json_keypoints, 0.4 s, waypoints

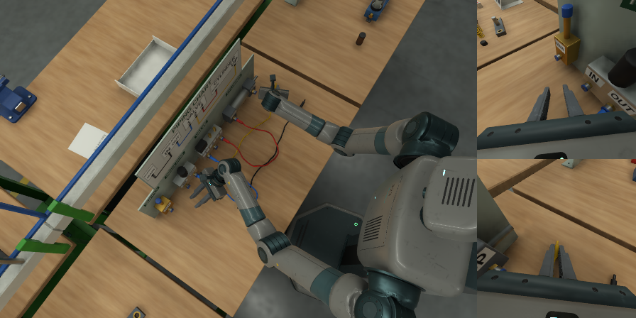R 591 -556 18, 13 -66 -74, -98 -20 0, 11. L 717 88 56, 43 54 -72, 78 -62 0, 34. Base. Camera 397 246 1467, 15 -27 -95, -93 -37 -4
{"right": {"points": [574.6, -476.7, 106.8, 605.7, -553.0, 18.2, 575.7, -559.1, 18.3]}, "left": {"points": [665.5, 23.3, 143.1, 738.0, 71.5, 56.2, 696.0, 104.8, 56.3]}, "base": [0.0, 0.0, 0.000]}

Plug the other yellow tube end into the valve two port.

{"right": {"points": [599.0, -382.7, 107.9, 619.0, -461.5, 19.1, 599.1, -464.0, 19.1]}, "left": {"points": [665.7, 24.1, 143.0, 738.1, 72.2, 56.1, 696.2, 105.6, 56.2]}, "base": [-0.2, 0.1, 0.000]}
